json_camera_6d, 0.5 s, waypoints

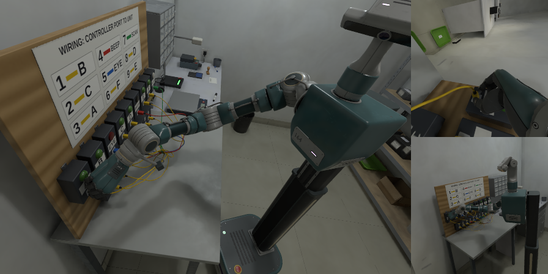R -341 162 597, -81 41 42, -8 64 -77, 1, tips 16 35 123, 16 58 125, 7 45 62, -10 43 56, -22 42 51. Base. Camera 1562, 15 -75 -65
{"arm": {"position": [-0.341, 0.162, 0.597], "rotation": [0.584, 0.652, 0.485, -0.076, 0.638, -0.767], "gripper": 0.001, "thumb": [0.016, 0.035, 0.123], "index": [0.016, 0.058, 0.125], "middle": [0.007, 0.045, 0.062], "ring": [-0.010, 0.043, 0.056], "little": [-0.022, 0.042, 0.051]}, "base": [0.000, 0.000, 0.000]}

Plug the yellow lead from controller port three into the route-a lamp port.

{"arm": {"position": [-0.343, 0.162, 0.597], "rotation": [0.585, 0.651, 0.484, -0.074, 0.638, -0.767], "gripper": 0.000, "thumb": [0.016, 0.035, 0.123], "index": [0.016, 0.058, 0.125], "middle": [0.007, 0.045, 0.062], "ring": [-0.010, 0.043, 0.056], "little": [-0.021, 0.042, 0.051]}, "base": [0.000, 0.000, -0.001]}
